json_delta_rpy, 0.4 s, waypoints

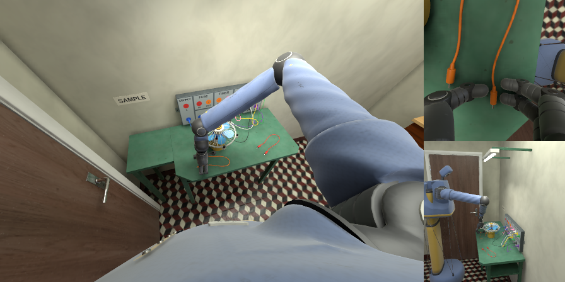R 566 -50 2, 0 4 -100, -100 2 0, 21, tips 0 -23 159, 15 20 159, -15 21 160. Base. Head -12 53. Camera 130 -22 855, 59 -13 -80, -22 -98 0

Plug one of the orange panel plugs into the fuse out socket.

{"arm": {"position": {"x": 0.1, "y": 0.1, "z": -0.3}, "rotation": {"roll": 0.0, "pitch": -0.1, "yaw": 0.0}, "grip": 0.08, "thumb": {"thumb_x": 0.0, "thumb_y": 4.0, "thumb_z": 0.0}, "index": {"index_x": 0.0, "index_y": -3.6, "index_z": 1.0}, "middle": {"middle_x": 0.0, "middle_y": -6.0, "middle_z": 0.0}}}
